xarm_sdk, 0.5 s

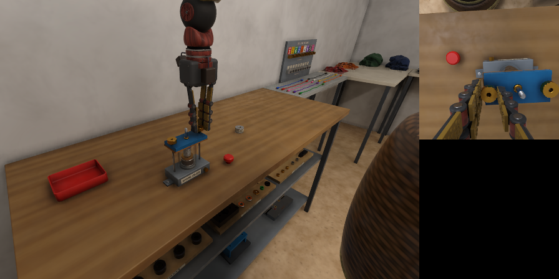R 548 266 155, 0 0 -100, -24 97 0, 24. Camera 52 501 409, 77 -42 -49, -47 -88 1
arm.set_servo_cartesian([548.1, 265.7, 155.2, 179.9, 0.3, -165.9])
arm.set_gripper_position(152)

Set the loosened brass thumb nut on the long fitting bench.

arm.set_servo_cartesian([552.3, 261.3, 166.4, 179.9, 0.2, -169.5])
arm.set_gripper_position(63)
